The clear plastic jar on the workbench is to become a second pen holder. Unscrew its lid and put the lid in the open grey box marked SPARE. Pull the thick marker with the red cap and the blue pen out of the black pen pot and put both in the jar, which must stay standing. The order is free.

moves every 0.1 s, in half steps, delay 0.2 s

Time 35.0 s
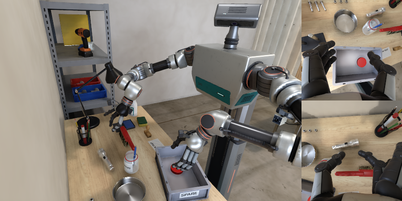C525 R449637458452585477456500590033t500474645i523602629m500524647r477599632e486589555 L533633394443582510489481598083t500551645i523451647m500450647r477451647e621572327

R403486562506510491500
R403486562506508491500
R408494556504508490500
R414506547503508492500
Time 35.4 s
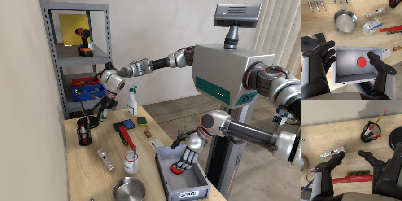C525 R425634474458589483463500593033t500474645i523602629m500524647r477599632e485585558 L533633394443582510489481598083t500551645i523451647m500450647r477451647e621572327

R434520532
R462530510502502500500
R484528498
hold
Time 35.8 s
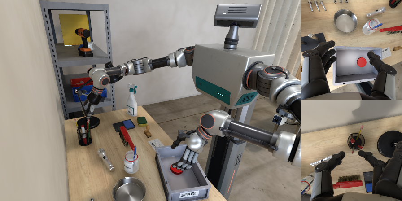C525 R411637481462591486466500594033t500474645i523602629m500524647r477599632e484584555 L533633394443582510489481598083t500551645i523451647m500450647r477451647e621572327

hold
hold
hold
R494514497500504500500
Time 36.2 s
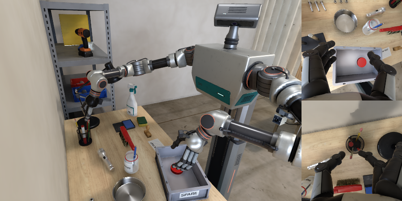C525 R410639480461591487467500594033t500474645i523602629m500524647r477599632e484584554 L533633394443582510489481598083t500551645i523451647m500450647r477451647e621572327

R489528492500508500500
R486538488500510500500
R481544489500510500500
R483542491500508500500
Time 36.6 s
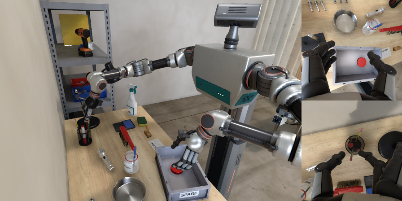C525 R409644480461591488470500596033t500474645i523602629m500524647r477599632e484586550 L533633394443582510489481598083t500551645i523451647m500450647r477451647e621572327

R485534496
R488528496
R490524496
R494514499
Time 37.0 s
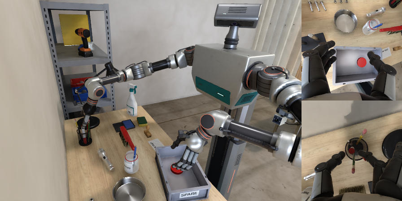C525 R405653478461591490475500597033t500474645i523602629m500524647r477599632e484589544 L533633394443582510489481598083t500551645i523451647m500450647r477451647e621572327

hold
hold
Rt500503500m500497500r500504497
Rt500505500m500495500
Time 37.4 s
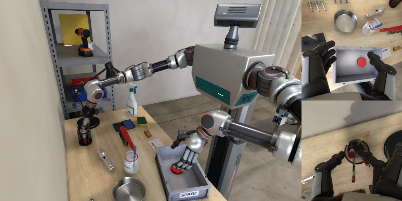C525 R404655478461591490475500597033t500474645i523602629m500524647r477599632e484589543 L533633394443582510489481598083t500551645i523451647m500450647r477451647e621572327

Rm500495500
Rt500505500m500495500
Rt500505500m500495500
Rt500505500m500495500
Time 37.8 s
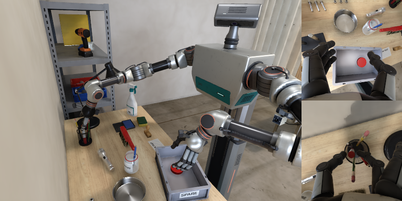C525 R404655478460591490475500597023t500479645i523602629m500519647r477602629e484589543 L533633394443582510489481598083t500551645i523451647m500450647r477451647e621572327

Rt500505500m500495500
Rt500505500m500495500
Rt500501500m500497499
Rt500503499i500498502m500493497r500498502
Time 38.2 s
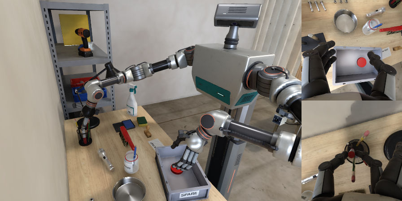C525 R404654478460591490475500597014t500483645i523602629m500515647r477603629e484589543 L533633394443582510489481598083t500551645i523451647m500450647r477451647e621572327

Rt500506497i500494505m500488495r500494505
Rt500508497m500488495
Rt500509497i500494505m500487495r500494505
R500498500t500508497i500494505r500494505
R500482500i500493505r500494505
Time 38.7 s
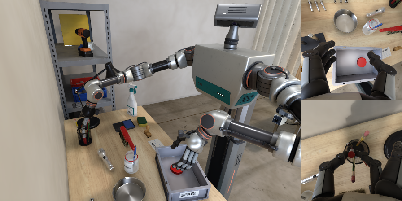C525 R404655478460591490475500597012t500484645i523597634m500514646r477597634e484589543 L533633394443582510489481598083t500551645i523451647m500450647r477451647e621572327

R500460500i500493505r500494504
R500430500
R500406500i500495503r500497502
R504392499i500497502r500495503
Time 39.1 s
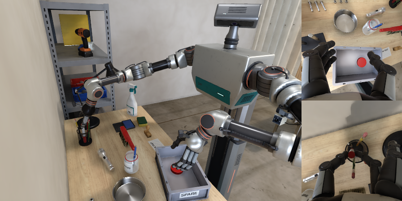C525 R404649478460591490475500597012t500484645i523590639m500514646r477590639e483586545 L533633394443582510489481598083t500551645i523451647m500450647r477451647e621572327

R511390492
R541414472500496498500i500498501r500497502
R574446453500490498500i500499500r500498501
R592470442500488500500
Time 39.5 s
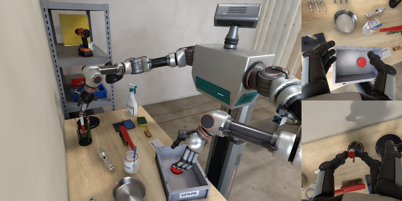C525 R408624475461591489474500596012t500484645i523586642m500514646r477585642e481577548 L533633394443582510489481598083t500551645i523451647m500450647r477451647e621572327

R599484437500488500500i500498501e500510488
R601490435500488498500i500496502r500499500
R599490435500488498500r500498501
R599488435500488498500
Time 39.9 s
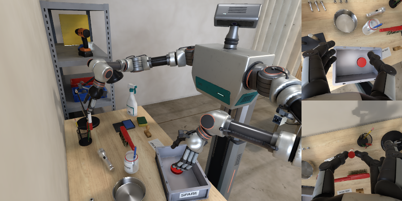C525 R426619463461591486466500594012t500484645i523584642m500514646r477584643e481578547 L533633394443582510489481598083t500551645i523451647m500450647r477451647e621572327

R602488433500488498500i500497501r500497501
R602490433500488498500
R601490435500488498500i500497501
R601488437500488498500r500498501
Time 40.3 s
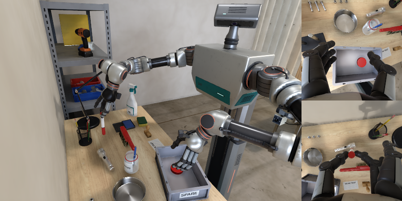C525 R448617449462591483458500591012t500484645i523580644m500514646r477581644e481578539 L533633394443582510489481598083t500551645i523451647m500450647r477451647e621572327

R599488437500488498500
R593490440500488500500
R583492446500490500500
R558504465500494498500
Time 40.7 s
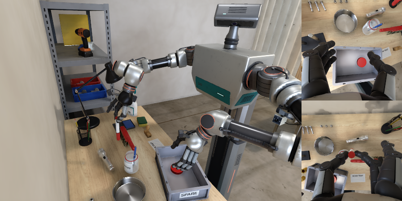C525 R470614435464591480450500587012t500484645i523578645m500514646r477579645e482578526 L533633394443582510489481598083t500551645i523451647m500450647r477451647e621572327

R529516480500496498500
R511514494
hold
hold
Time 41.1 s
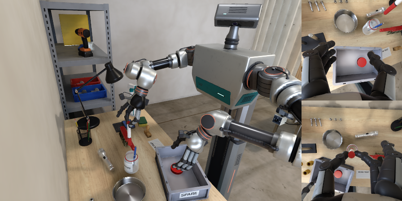C525 R481616427465591479446500584012t500484645i523578645m500514646r477578645e483579520 L533633394443582510489481598083t500551645i523451647m500450647r477451647e621572327

hold
R500516498e504518503
R500534498
R500554500
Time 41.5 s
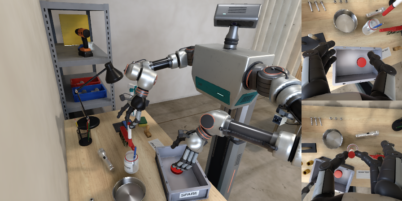C525 R481617427466591478446500584012t500484645i523578645m500514646r477578645e483580520 L533633394443582510489481598083t500551645i523451647m500450647r477451647e621572327

R498568502
R498576500
R498578500
R500578498
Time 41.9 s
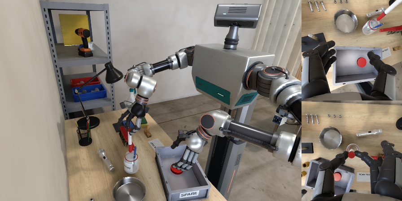C525 R481631427466591479446500584012t500484645i523578645m500514646r477578645e485587521 L533633394443582510489481598083t500551645i523451647m500450647r477451647e621572327

R500576500
R498564500
R498552500
R498540498
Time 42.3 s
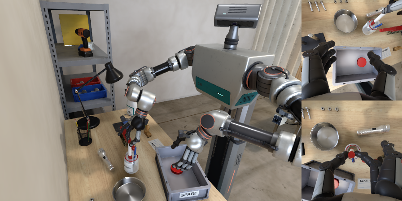C525 R480647427466591479446500584012t500484645i523578645m500514646r477578645e488595522 L533633394443582510489481598083t500551645i523451647m500450647r477451647e621572327

R498530498
R500516500
hold
R500500500
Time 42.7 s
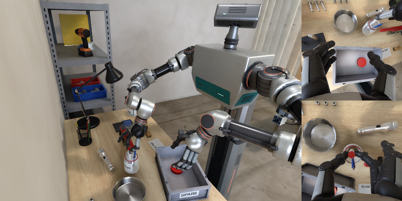C525 R480654427466591478446500584012t500484645i523578645m500514646r477578645e489597522 L533633394443582510489481598083t500551645i523451647m500450647r477451647e621572327

hold
Rt500506498m500491497
Rt500502499m500497499
Rt500499500m500501500
Rt500498500
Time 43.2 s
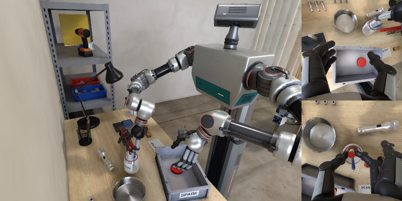C525 R480654427466591478446500584013t500484645i523578645m500514647r477578645e489598522 L533633394443582510489481598083t500551645i523451647m500450647r477451647e621572327

Rt500498500m500501500
Rt500497500m500502500
Rt500494500i500504498m500506500r500504498
Rt500494500i500513493m500507500r500514492
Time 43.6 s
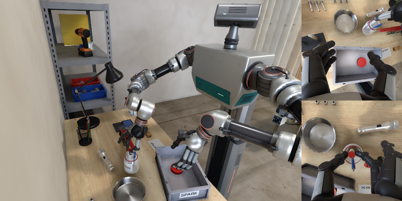C525 R480654427466591478446500584017t500481645i523578645m500516647r477578645e489598522 L533633394443582510489481598083t500551645i523451647m500450647r477451647e621572327

Rt500495500i500514492r500514492
Ri500513492r500513491
Ri500511492r500512491
Ri500509493
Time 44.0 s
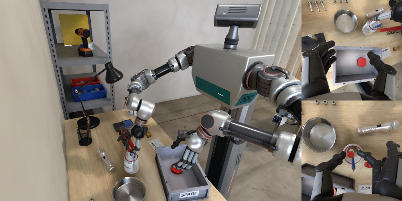C525 R480654427466591478446500584030t500476645i523593636m500523647r477593636e489598522 L533633394443582510489481598083t500551645i523451647m500450647r477451647e621572327

R500498500i500507494r500507495
R500484500
R502464500i500503498
R509444507497500504500
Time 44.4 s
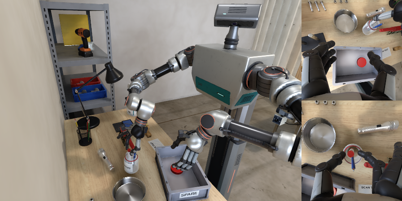C525 R480652427466591478446500584030t500475645i523601630m500523647r477602629e489597522 L533633394443582510489481598083t500551645i523451647m500450647r477451647e621572327

R520428513494500509500
R544428529489500519500e490486527
R566438545481500527500
R573448550481500529500
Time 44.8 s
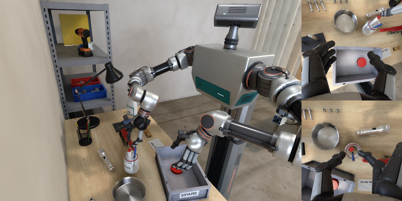C525 R487637431456586472446500584030t500475645i523603629m500523647r477602630e486592525 L533633394443582510489481598083t500551645i523451647m500450647r477451647e621572327

R568454545483500528500e493484509
R552466532487500520500r500500499e488468496
R535480520492500513500e488462488
R517490511497500508500r500501499e494476489
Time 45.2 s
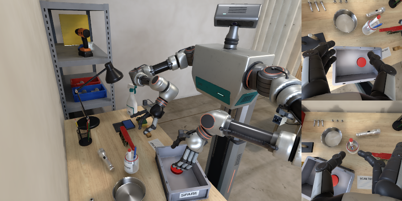C525 R499628439443573463446501584030t500475645i523603629m500523647r477602630e484589529 L533633394443582510489481598083t500551645i523451647m500450647r477451647e621572327

Re499492496
Rr500503498
Rr500503497
Rr500502498
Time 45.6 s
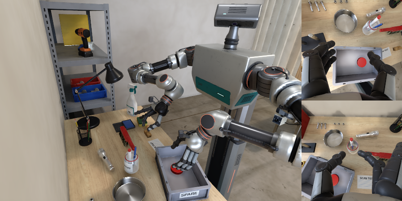C525 R501627440440570461446500584030t500475645i523603629m500523647r477601631e483586528 L533633394443582510489481598083t500551645i523451647m500450647r477451647e621572327

hold
hold
hold
hold
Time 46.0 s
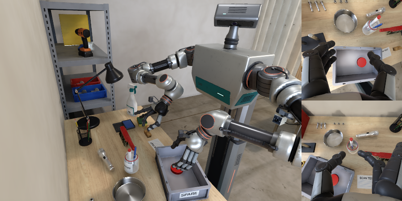C525 R501627440440571462446500584030t500475645i523603629m500523647r477603629e483586528 L533633394443582510489481598083t500551645i523451647m500450647r477451647e621572327

hold
hold
hold
hold
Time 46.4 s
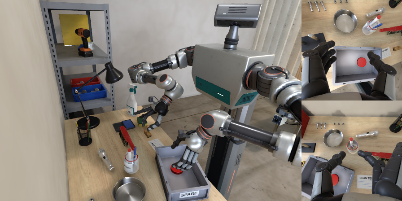C525 R501627440440571462446500584030t500475645i523603629m500523647r477603629e483586528 L533633394443582510489481598083t500551645i523451647m500450647r477451647e621572327

hold
hold
hold
hold
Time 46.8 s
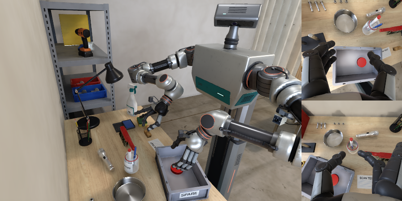C525 R501627440440571462446500584030t500475645i523603629m500523647r477603629e483586528 L533633394443582510489481598083t500551645i523451647m500450647r477451647e621572327

done
